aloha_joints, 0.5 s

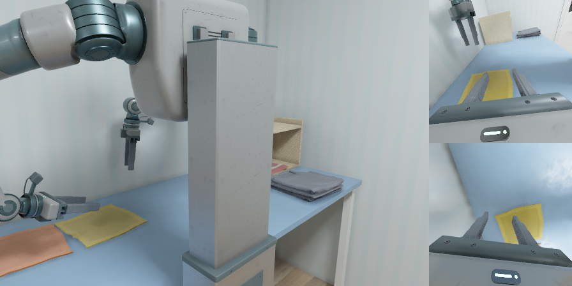R joints 87 25 -121 99 81 -52 5, 571 -95 181, 2 12 -99, -95 31 2, 69. L joints 65 54 -141 104 49 39 168, 371 169 145, 18 -94 -31, -98 -17 -4, 69. Torso joints 943. Base. Camera -582 532 563, 69 -69 -22, -71 -71 1
[1.131, 0.941, -2.454, 1.811, 0.861, 0.683, 2.936, 0.54, 1.517, 0.440, -2.116, 1.733, 1.417, -0.901, 0.094, 0.54, 0.943, 0.000, 0.000, 0.000]

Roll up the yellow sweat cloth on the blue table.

[1.133, 0.942, -2.454, 1.814, 0.861, 0.682, 2.935, 0.54, 1.446, 0.473, -2.152, 1.741, 1.331, -0.657, 0.607, 0.54, 0.942, 0.000, 0.000, 0.000]
